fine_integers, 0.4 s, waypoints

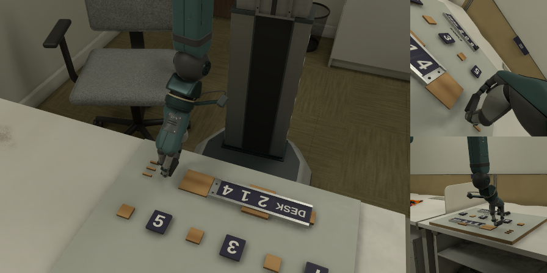R 570 -107 62, 0 -12 -99, 100 -6 1, 27, tips 15 17 124, 15 73 125, 7 45 63. Camera 1059 136 689, -68 -22 -70, -31 95 0
56953,-10659,6233,22278,20870,-1285,2669,1542,1722,12410,1503,7313,12529,667,4469,6273

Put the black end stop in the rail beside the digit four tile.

57418,-2433,5681,22941,21405,18,1158,1627,2850,12231,1623,6225,12338,669,4482,6264
